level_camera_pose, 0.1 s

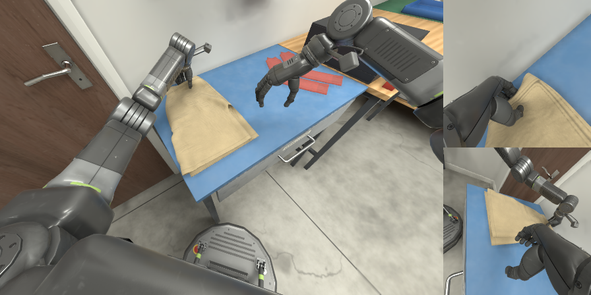R 155 320 379, 0 100 0, -99 0 11, 62, tips 15 8 124, 21 85 125, 4 85 126, -13 86 122, -28 88 109. L -175 428 649, 2 100 -5, 48 -5 -88, 16, tips 16 -37 121, 21 -66 124, 4 -70 124, -12 -71 121, -28 -72 110. Base. Head 15 48. Camera 604, -3 83 55, 100 4 0
R539580345500600500401500511062t500500500i500500500m500500500r500500500l500500500 L456607412502600495548495412016t500500500i500500500m500500500r500500500l500500500 B500500500 E500500

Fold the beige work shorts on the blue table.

L456607412502600495548495412000t500495499i500503499m500504500r500505500l500505500
